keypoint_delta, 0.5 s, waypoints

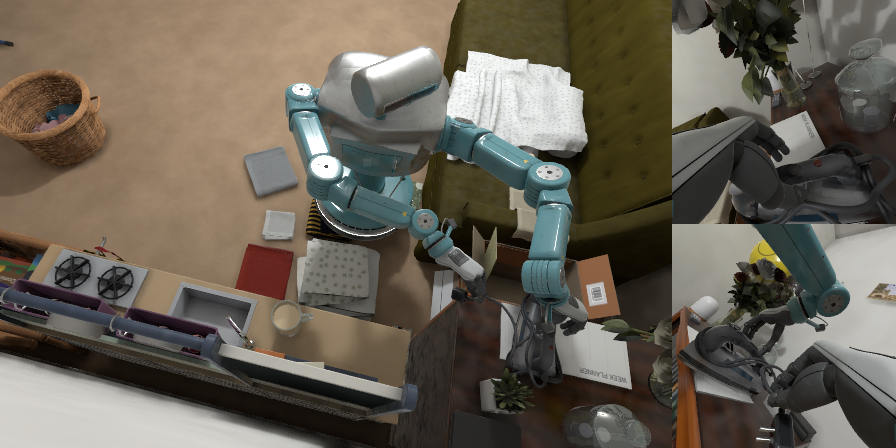R 401 933 290, 42 71 -56, 41 -70 -58, 1, tips 17 36 126, 22 53 127, 5 52 124. L 562 913 203, 1 96 -27, -100 0 -2, 49, tips 15 -14 124, 21 -79 125, 4 -78 125. Camera 1798, 5 89 46, 100 -5 0

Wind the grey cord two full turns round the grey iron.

R502494503498496494493503498t502534485i496476489m500496497 L494458512495505543465496469t500498500i500500500m500499499
